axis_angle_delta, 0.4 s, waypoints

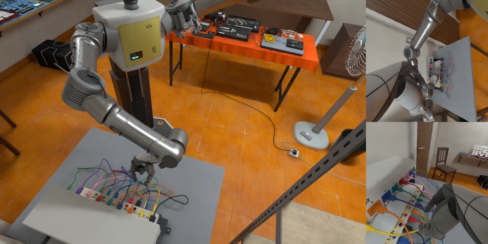R 648 -334 174, 25 -36 -90, -85 -52 -3, 17, tips 15 28 134, 17 74 135, 7 47 81, -11 44 71. L 446 31 567, 51 0 -86, 13 99 8, 16, tips 16 -28 122, 17 -74 123, 7 -47 80, -11 -44 71. Base. Camera 998 -435 923, -50 42 -76, 60 80 4

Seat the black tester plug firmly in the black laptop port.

right position: -4.6 4.5 7.0; rotation: -0.32 0.86 -0.40 0.2; gripper: 4.1; thumb: -0.3 -1.8 0.0; index: -0.1 1.7 0.0; ring: 0.0 -0.1 0.0
left position: 0.0 0.0 0.0; gripper: 1.7; thumb: 0.0 0.0 0.0; index: 0.0 0.1 0.0; middle: 0.0 0.0 0.0; ring: 0.0 0.0 -0.1
